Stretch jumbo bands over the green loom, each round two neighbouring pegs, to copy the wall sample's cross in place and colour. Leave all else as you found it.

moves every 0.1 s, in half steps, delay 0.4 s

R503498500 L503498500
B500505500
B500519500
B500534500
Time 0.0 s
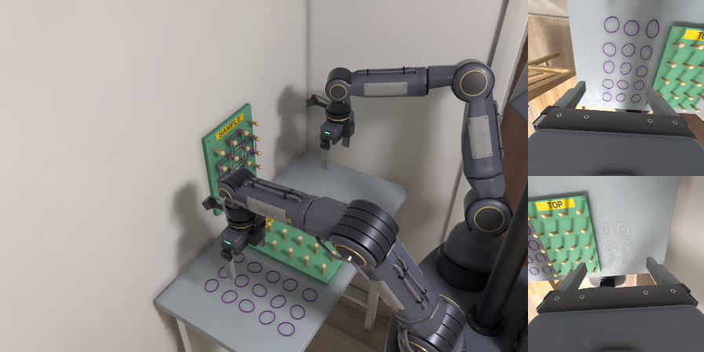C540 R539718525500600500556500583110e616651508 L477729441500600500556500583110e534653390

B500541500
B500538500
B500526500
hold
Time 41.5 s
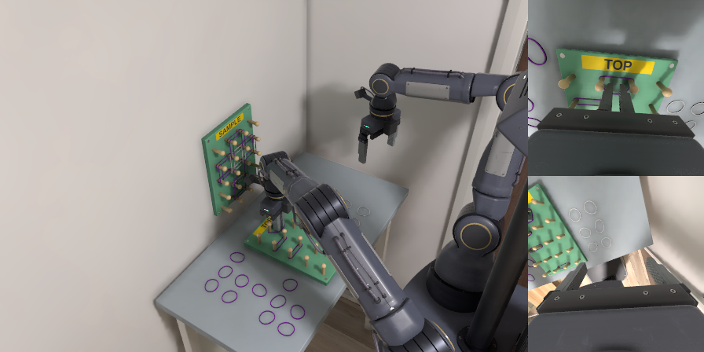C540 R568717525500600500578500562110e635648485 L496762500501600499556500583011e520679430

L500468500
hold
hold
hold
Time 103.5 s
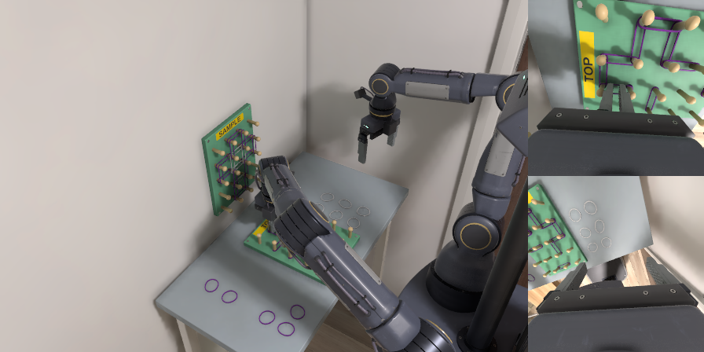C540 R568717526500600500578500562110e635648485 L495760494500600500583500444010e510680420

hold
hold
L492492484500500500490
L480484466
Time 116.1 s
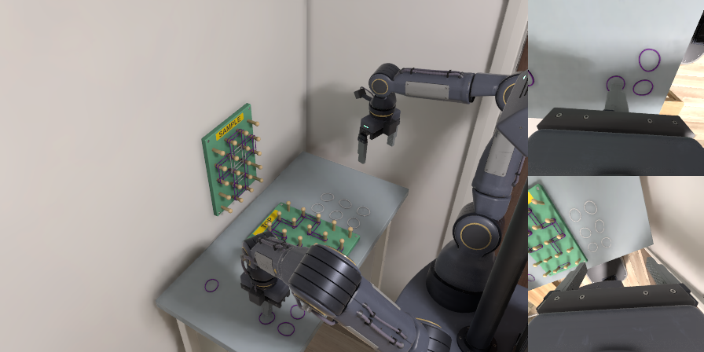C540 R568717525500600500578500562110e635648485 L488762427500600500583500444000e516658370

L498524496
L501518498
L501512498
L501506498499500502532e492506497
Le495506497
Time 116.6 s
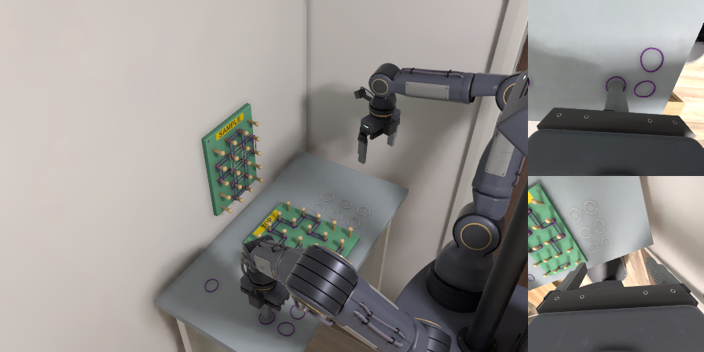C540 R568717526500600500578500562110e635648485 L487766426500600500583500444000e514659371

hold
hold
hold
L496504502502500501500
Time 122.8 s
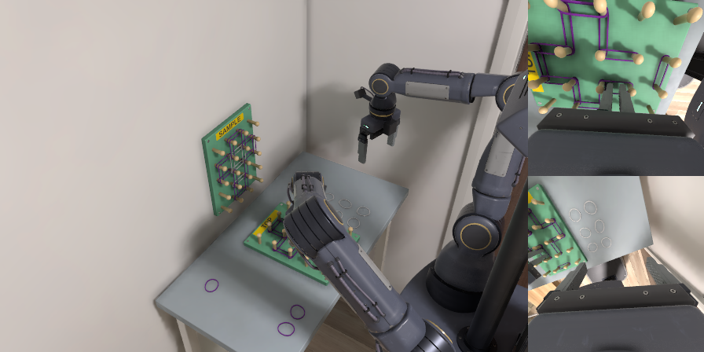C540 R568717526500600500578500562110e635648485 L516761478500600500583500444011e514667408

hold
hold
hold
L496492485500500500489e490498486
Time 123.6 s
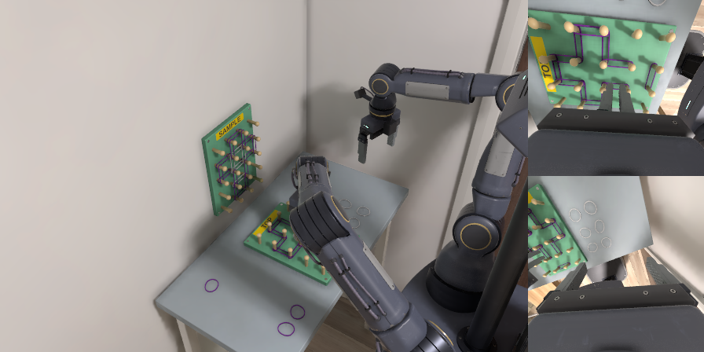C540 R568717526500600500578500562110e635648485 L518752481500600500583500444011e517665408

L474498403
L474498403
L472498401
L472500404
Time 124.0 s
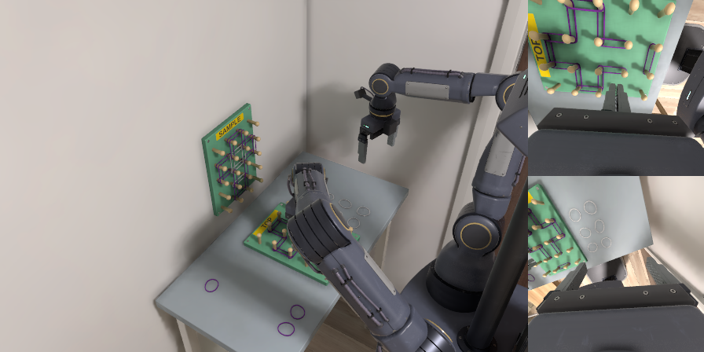C540 R568717526500600500578500562110e635648485 L515750470500600500583500444000e516661397

L471502403
L471508403
L472518404
L477534415
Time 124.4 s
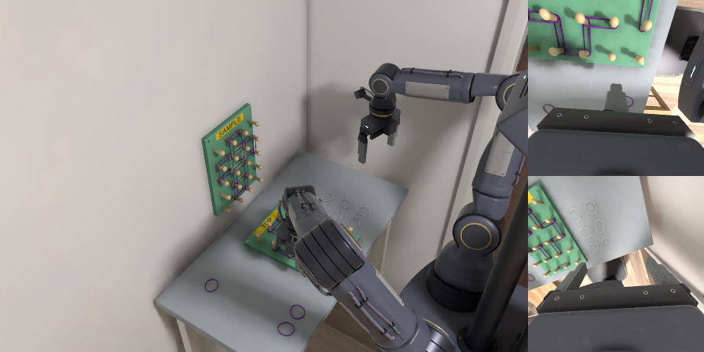C540 R568717526500600500578500562110e635648485 L509750449500600500583501444000e519656380

L481546430
L488548455
L496536482
L499520494
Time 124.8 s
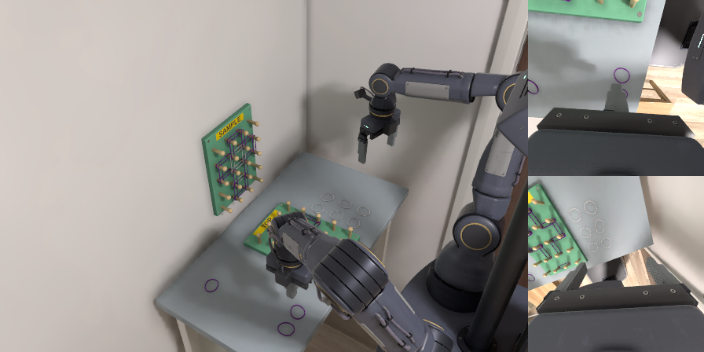C540 R568717525500600500578500562110e635648485 L502752429500600500583500444000e526653366

hold
L501498498500500500500
hold
hold
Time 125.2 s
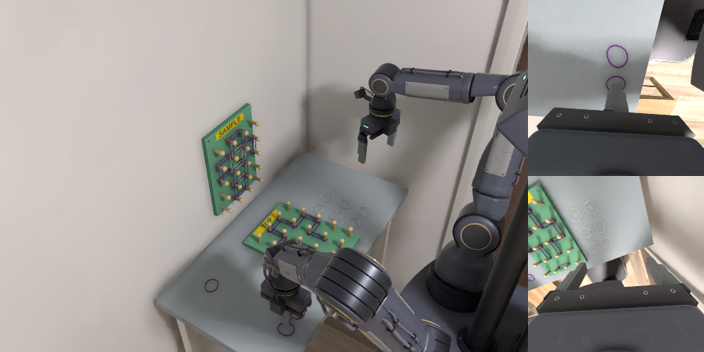C540 R568717525500600500578500562110e635648485 L499761419500600500582500443000e525653363

L500512497
L498524496
L498524496
L502518497
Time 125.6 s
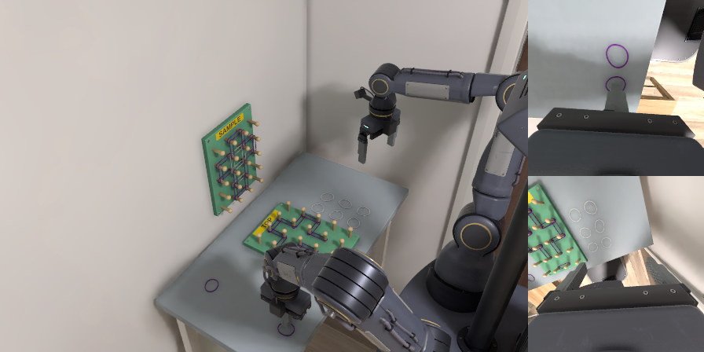C540 R568717525500600500578500562110e635648485 L499762418500600500583500444000e524654364

L501512498
L501506498500500500532
L500504500
hold
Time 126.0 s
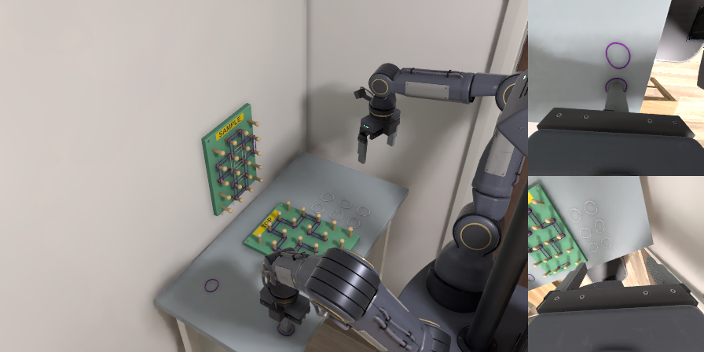C540 R568717526500600500578500562110e635648485 L499767418500600500583500444000e522655365

hold
hold
hold
hold
hold
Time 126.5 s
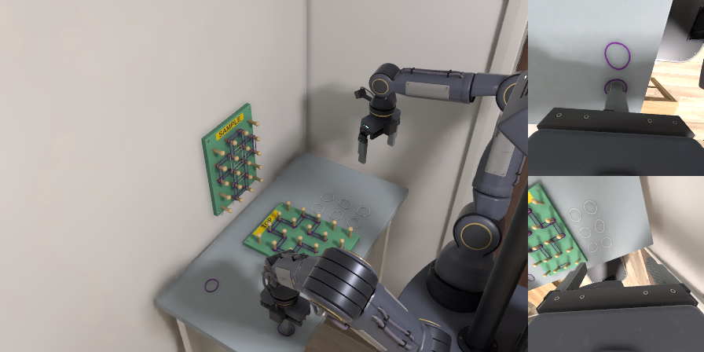C540 R568717525500600500578500562110e635648485 L499768417501600499583499444003e521655365

L500500500
L500486500
L502466501
L507438510
L515420523500500500540
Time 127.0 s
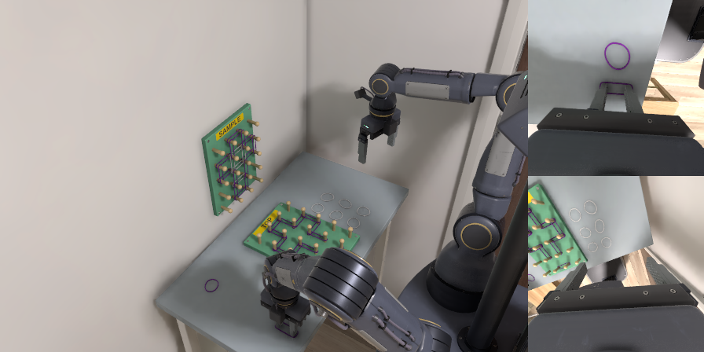C540 R568717525500600500578500562110e635648485 L499768418500600500583500444031e521655365

L528428547500500500540
L539450569500500500540
L546474584500500500540
L548490588500500500533
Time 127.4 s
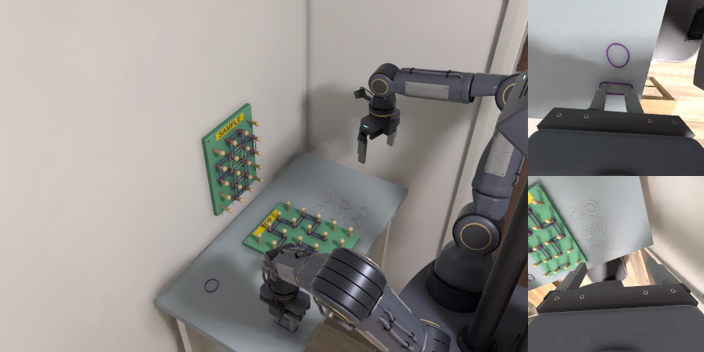C540 R568717526500600500578500562110e635648485 L499761419500600500583500444031e525653363

L548498588
L548498588
L551500590
L551500590
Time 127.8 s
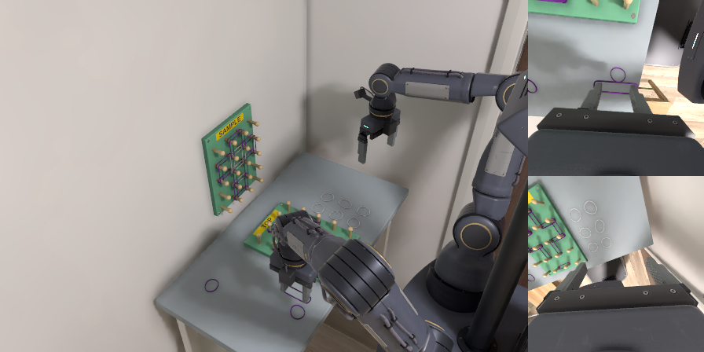C540 R568717526500600500578500562110e635648485 L507749433500600500583500444058e526652368

L548500588
L544502583e488524575
L533510558
L520516534
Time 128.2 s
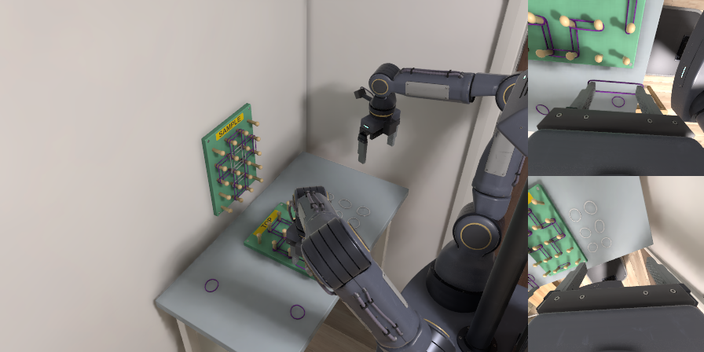C540 R568717526500600500578500562110e635648485 L517749452500600500583500444074e521655383

L510512514
hold
hold
hold
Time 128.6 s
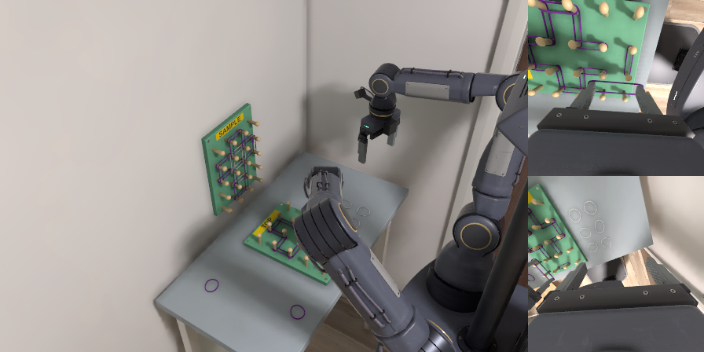C540 R568717526500600500578500562110e635648485 L526750469500600499583500444074e518660398

L500508497
L500522497
L498536496
L497542493
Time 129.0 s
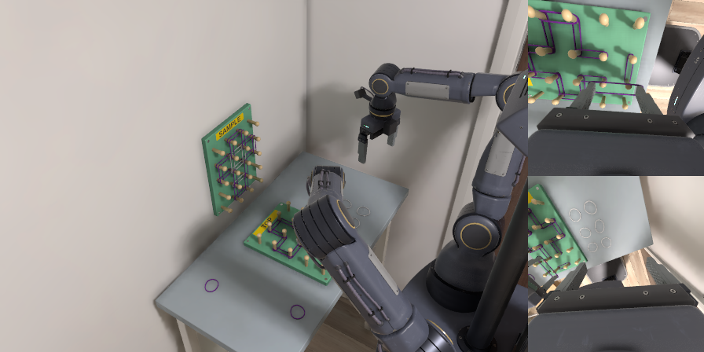C540 R568717526500600500578500562110e635648485 L527752471500600500583500444074e518660401

L492528484
L486510475
L484498474
L486498478
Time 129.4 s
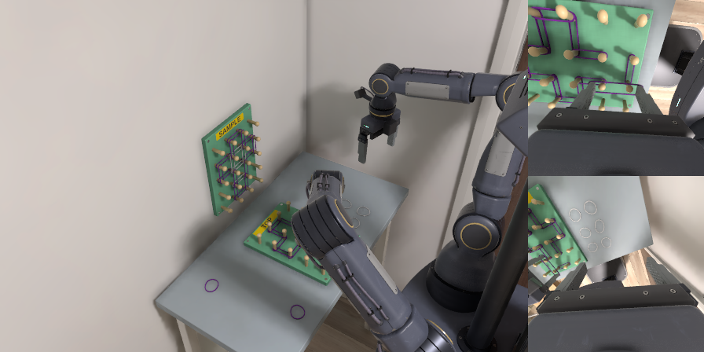C540 R568717526500600500578500562110e635648485 L527757471500600500583500444074e517662402

L492498484
L495500487497498500490
L496500488497498500490
L495500489497500500490
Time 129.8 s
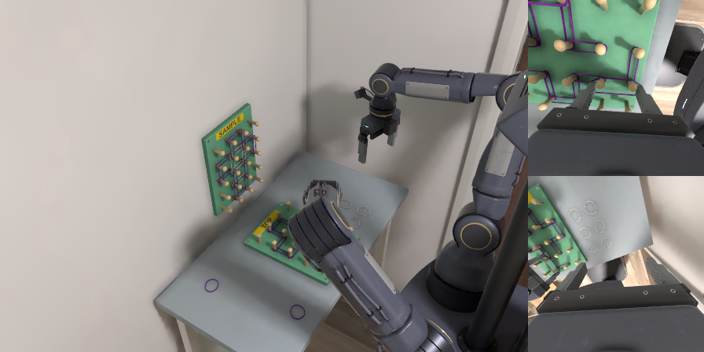C540 R568717526500600500578500562110e635648485 L525760468500600501582500443074e516662400

hold
L495500489497500500490
L497498490497500500490
L496498492498500503490
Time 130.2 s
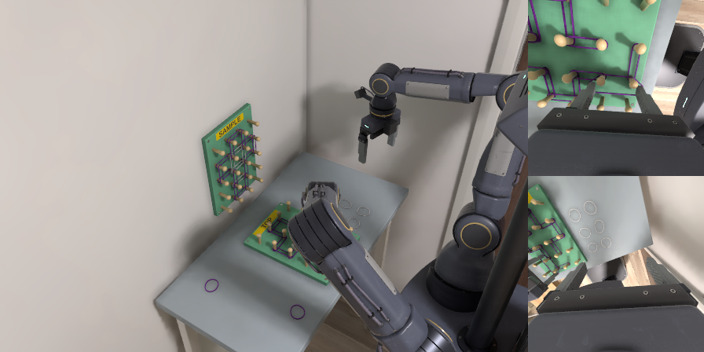C540 R568717526500600500578500562110e635648485 L524760467501600501583500444074e516662399

L496500492498500503490
L497500493497500500490
L497500493497500500490
L497498493499500502490
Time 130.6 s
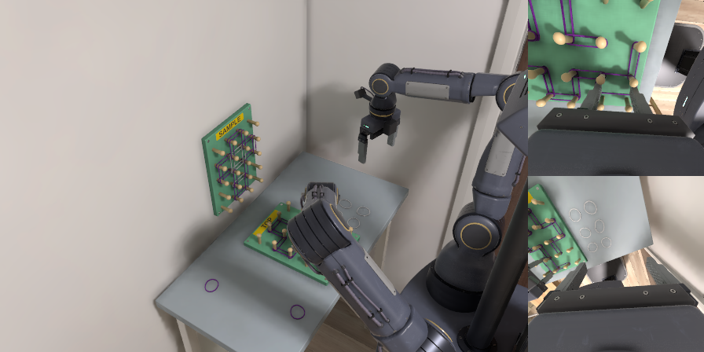C540 R568717526500600500578500562110e635648485 L524760467501600501583500444052e516662399

L499498494499500502490
L499498494499500502490
L497500493
L497500493498498499497
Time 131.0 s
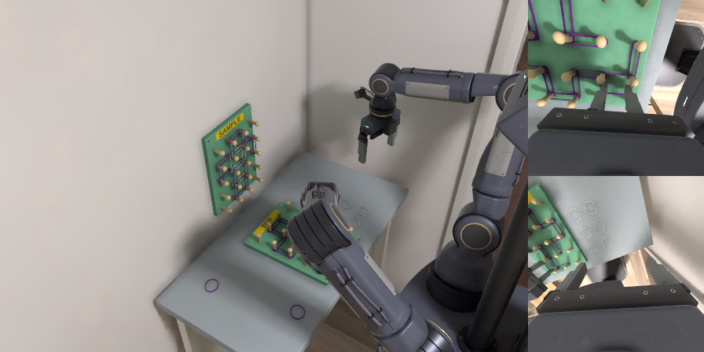C540 R568717526500600500578500562110e635648485 L524760467501600501583500444031e516662399

hold
L499498494499500502503
hold
L503498500
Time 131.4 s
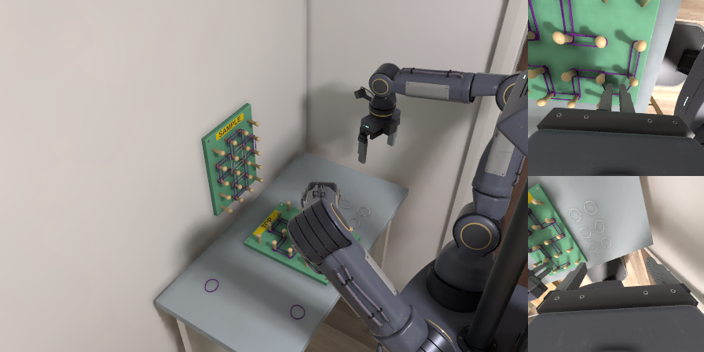C540 R568717526500600500578500562110e635648485 L524760466500600501582500443012e516661399

L507496507
L511494513
L514494518
L517492522
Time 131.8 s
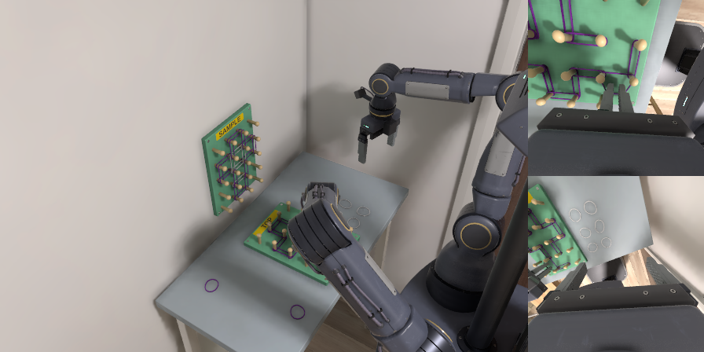C540 R568717526500600500578500562110e635648485 L524760466500600501583500444011e516661399

L518492523
L515480520
L509460511
L505456506
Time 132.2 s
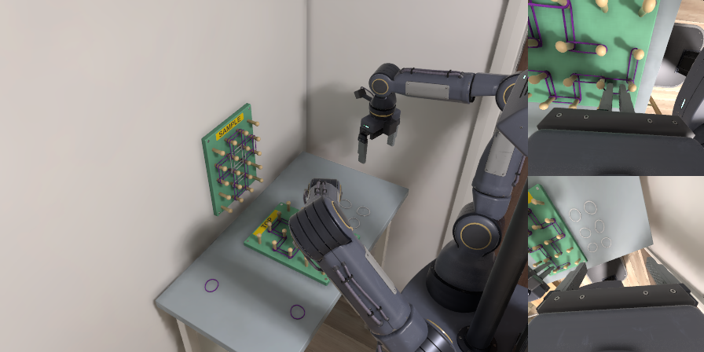C540 R568717526500600500578500562110e635648485 L526760469500600500583500444011e517662402

L504474501
hold
hold
L493492485500500500489
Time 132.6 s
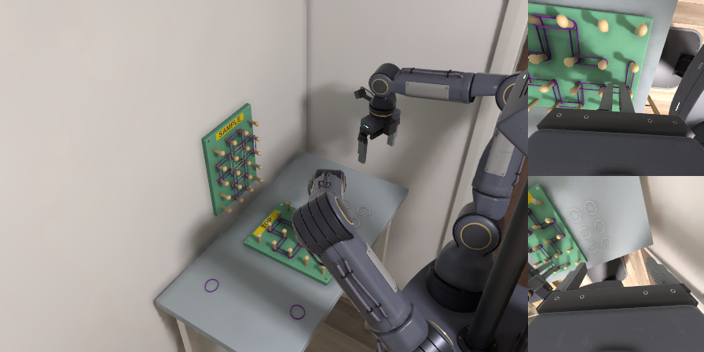C540 R568717526500600500578500562110e635648485 L529755474500600500583500444011e518662404

L484484467
L470486439
L459494417
L454498403
